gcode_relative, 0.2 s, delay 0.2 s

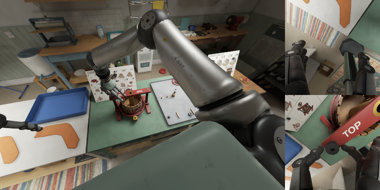R 609 12 1050, 0 0 -100, -71 -70 0, 44, tips 0 -32 145, 23 100 131, 0 30 147, -23 102 129. L 406 387 1218, -6 20 -98, 24 -95 -21, 126, tips 0 76 145, 23 -74 147, 0 -74 147, -23 -74 147. Base. Head -24 52. Camera 139 -13 1594, 55 -26 -79, -41 -91 2

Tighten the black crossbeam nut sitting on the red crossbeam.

T1 G91 G1 X-0.4 Y0.4 Z0.0 A0.0 B0.1 C24.6 S43.2
T1 M100 (thumb) 0.0 2.0 0.1
T1 M100 (middle) 0.0 -1.4 0.1
